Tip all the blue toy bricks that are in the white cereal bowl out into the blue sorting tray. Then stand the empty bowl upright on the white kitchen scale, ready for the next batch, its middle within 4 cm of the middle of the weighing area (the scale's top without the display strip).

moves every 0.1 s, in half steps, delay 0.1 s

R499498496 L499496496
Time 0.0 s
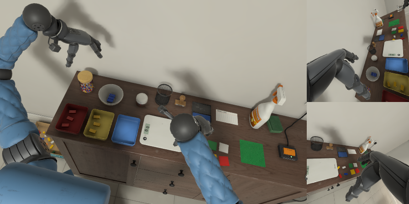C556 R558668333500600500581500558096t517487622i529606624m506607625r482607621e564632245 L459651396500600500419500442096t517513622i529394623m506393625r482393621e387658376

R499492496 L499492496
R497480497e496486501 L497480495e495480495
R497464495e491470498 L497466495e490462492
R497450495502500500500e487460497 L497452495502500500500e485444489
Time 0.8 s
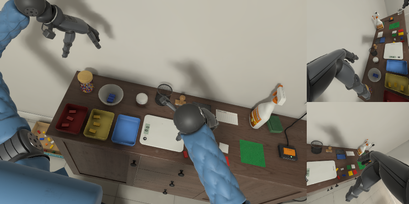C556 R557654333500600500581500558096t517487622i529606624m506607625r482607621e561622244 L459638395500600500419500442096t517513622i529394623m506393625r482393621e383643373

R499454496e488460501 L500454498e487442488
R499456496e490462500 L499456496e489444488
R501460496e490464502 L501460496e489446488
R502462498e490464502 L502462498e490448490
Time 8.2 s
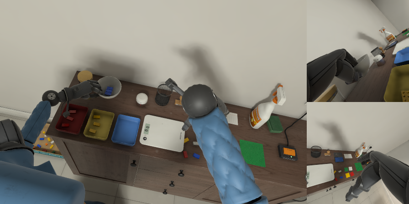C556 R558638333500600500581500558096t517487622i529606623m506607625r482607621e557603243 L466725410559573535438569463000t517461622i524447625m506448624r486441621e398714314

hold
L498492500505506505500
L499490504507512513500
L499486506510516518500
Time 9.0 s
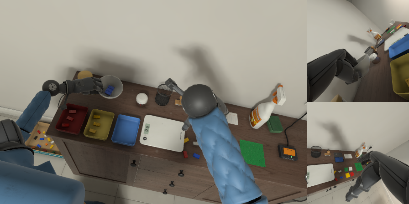C556 R558638333500600500581500558096t517487622i529606623m506607625r482607621e557603243 L466722412550580534420557483000t517461622i524447625m506448624r486441621e392710324

L513482493519522522500t505467482i498525487r500506497
L516484488519520522500
L517486486519520522500
L521486481521522520500
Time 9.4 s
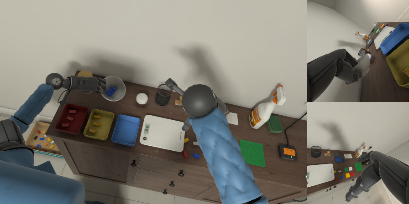C556 R558638333500600500581500558096t517487622i529606623m506607625r482607621e557603243 L469720410541583538410543504000t517462622i524447625m506448624r486441620e389705332

L522488479522522518500
L524492477524522517500
L524494477524522517500
L525494472526522517500
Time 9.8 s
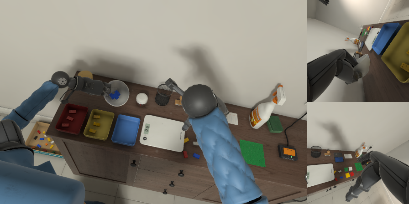C556 R558638333500600500581500558096t517487622i529606623m506607625r482607621e557603243 L474719407536582546407526525000t517462622i524447625m506448624r486441620e387702337

L526494470526520515500
L526494470525520513500
L526496468527522513500
L526498468529522512500
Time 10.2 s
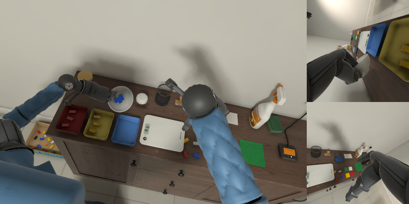C556 R558638333500600500581500558096t517487622i529606623m506607625r482607621e557603243 L479719401534576555410509543000t517462622i524447625m506448624r486441620e386700340

L523498466529520510500
L521498467526518509500
L521500467526518509500
L518502470526518507500e503504497
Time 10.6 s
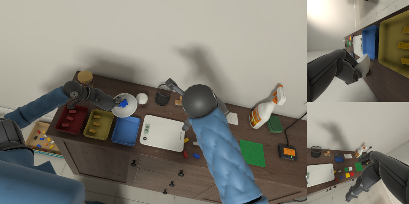C556 R558638333500600500581500558096t517487622i529606623m506607625r482607621e557603243 L485719395537566565418491556000t517462622i524447625m506448624r486441620e386699341

L515504474526518507500e503504495
L511502477524516505500
L509502478523514503500
L508500480523512503500
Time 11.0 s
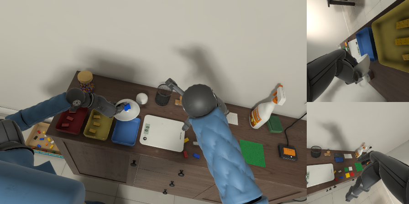C556 R558638333500600500581500558096t517487622i529606623m506607625r482607621e557603243 L488720391542555572426475563000t517462622i524447625m506448624r486440620e386699340

L504498483523512503500
L503498485523512503500
L502500483523510501500
L502498483525510501500
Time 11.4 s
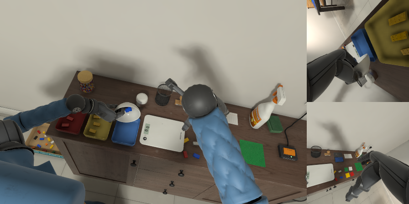C556 R558638333500600500581500558096t517487622i529606623m506607625r482607621e557603243 L490721388548544576433462564000t517462622i524447625m506448624r486440620e384699339

L502500483525512501500
L501500484523512501500
L499502484522510499500
L498502482524510499500
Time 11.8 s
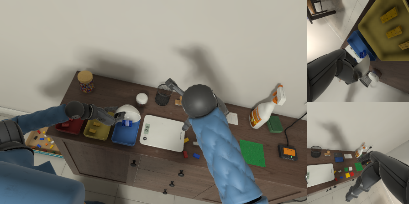C556 R558638333500600500581500558096t517487622i529606623m506607625r482607621e557603243 L490721385554530579439450561000t517462622i524447625m506448624r486440620e381699336

L498502482524512499500
L498502480526512498500
L496500482528512498500
L496500482526512496500
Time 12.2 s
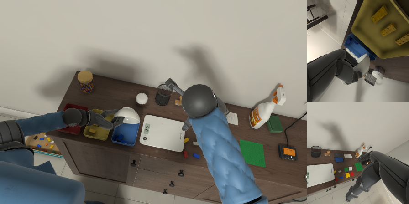C556 R558638333500600500581500558096t517487622i529606623m506607625r482607621e557603243 L490722381561515578443439556000t517462622i524447625m506448624r486440620e378698333

L497500484522512497500e487496488
L498500490514508497500e494500493
Le500500498
hold
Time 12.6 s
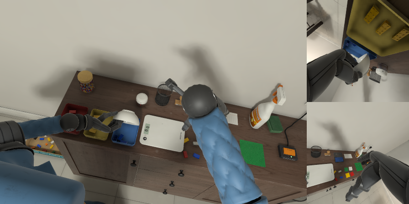C556 R558638333500600500581500558096t517487622i529606623m506607625r482607621e557603243 L490722379566504575446433551000t517462622i524447625m506448624r486440620e375697330

hold
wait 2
L499494496
L499492496
hold
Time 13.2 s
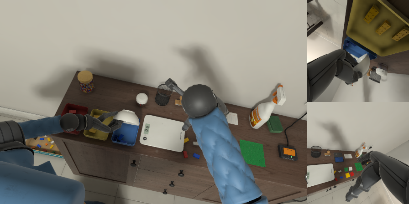C556 R558638333500600500581500558096t517487622i529606623m506607625r482607621e557603243 L490722379566504575446433551000t517462622i524447625m506448624r486440620e375697330

L499494496
hold
hold
L502490498489496498500t505467483m500510495r500507497
L504484499476494495500
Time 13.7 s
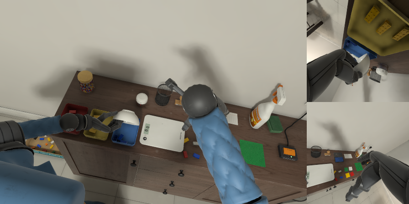C556 R558638333500600500581500558096t517487622i529606623m506607625r482607621e557603243 L490721379566504575446433551000t517462622i524447625m506448624r486440620e375697330

L510482498470492492500
L516484497468490493500
L522484497466490493500
L526486496466492493500
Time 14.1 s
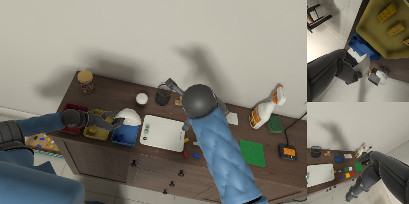C556 R558638333500600500581500558096t517487622i529606623m506607625r482607621e557603243 L492719379562517577440447560000t517462622i524447625m506448624r486441620e377698332

L530490496465492491500
L534490495465492491500
L537492492465492491500e550528506
L539494492466490493500e555530500
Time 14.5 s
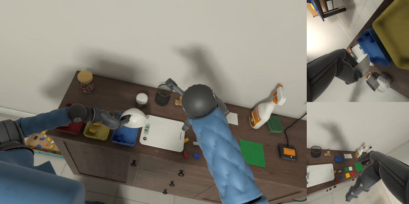C556 R558638333500600500581500558096t517487622i529606623m506607625r482607621e557603243 L498718379558534574434468568000t517462622i524447625m506448624r486441620e385701336

L541496493466490493500e556526502
L541496493465492491500
L543498491465492491500
L543500491466492493500
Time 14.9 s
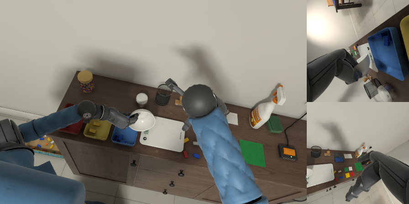C556 R558638333500600500581500558096t517487622i529606623m506607625r482607621e557603243 L507719377556550566428490568000t517462622i524447625m506448624r486441620e396707336

L543500493466490493500
L541500493465490491500
L541502491465492491500e553516491
L541504489465492491500
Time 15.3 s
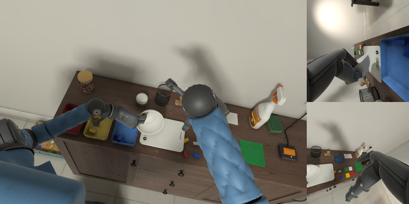C556 R558638333500600500581500558096t517487622i529606623m506607625r482607621e557603243 L517720376554564555423511563000t517462622i524447625m506448624r486441620e407710336

L539504490466490493500
L535504492466490493500
L533506493465492491500
L531508493467492491500
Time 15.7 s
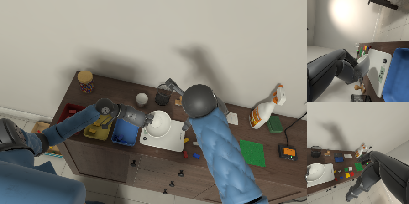C556 R558638333500600500581500558096t517487622i529606623m506607625r482607621e557603243 L526723374554574540420530552000t517462622i524447625m506448624r486441620e417713334

L529508492468492493500
L525506493468490493500
L521506493470492492500
L519506494472492494500e530504485
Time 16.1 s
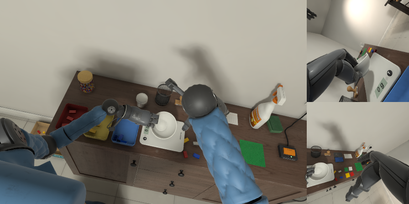C556 R558638333500600500581500558096t517487622i529606623m506607625r482607621e557603243 L532725372556579524419546537000t517462622i524447625m506448624r486441620e424714332

L515506495474492495500
L513508493476494495500
L509506496478494492500e509498502
L509504496478494494500e501496512
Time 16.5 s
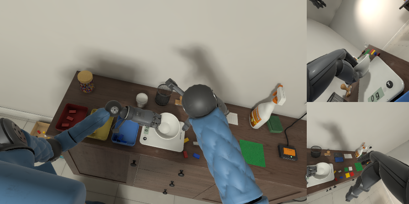C556 R558638333500600500581500558096t517487622i529606623m506607625r482607621e557603243 L536728371558581511420555522000t517462622i524447625m506448624r486441620e429715329

L507504496481494496500e502496510
L507506496481494496500
L507506494482496494500
L507508494485496495500e505498503
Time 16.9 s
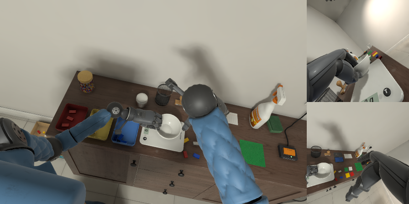C556 R558638333500600500581500558096t517487622i529606623m506607625r482607621e557603243 L538730370560580501421560509000t517462622i524447625m506448624r486441620e429714330

L505516495491498498500e499496513
L505522497e502498510
L503522497e507500503
L502516498
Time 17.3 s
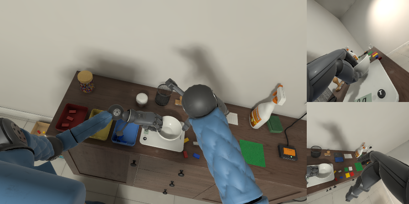C556 R558638333500600500581500558096t517487622i529606624m506607625r482607621e557603243 L540734370562578496422562503000t517462622i524447625m506448624r486441620e430714331

L500508498
L498506498
hold
L500502498
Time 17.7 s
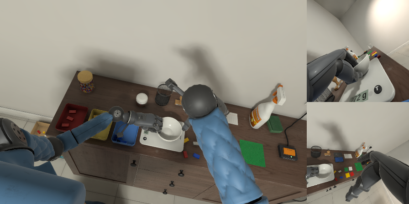C556 R558638333500600500581500558096t517487622i529606623m506607625r482607621e557603243 L540737370563578496422563504000t517462623i524447625m506448624r486442620e430714331

hold
hold
L500504498499498504500t503483494i499513495m500505498r500503499
Lt500501500i500501500m500501500r500501500
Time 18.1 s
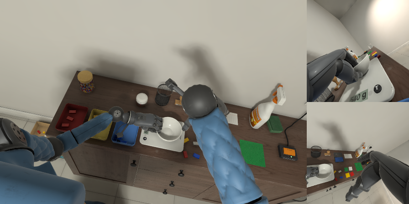C556 R558638333500600500581500558096t517487622i529606623m506607625r482607621e557603243 L540737370563578496422563504000t517462623i524447625m506448624r486442620e430714331

L500502498499500506500i500499500m500499500r500499500
Lt500501500i500498500m500498500r500498500
L500502498501500506500t500500499i500498499m500497499r500497500
Lt500502500i500498500m500497500r500497500
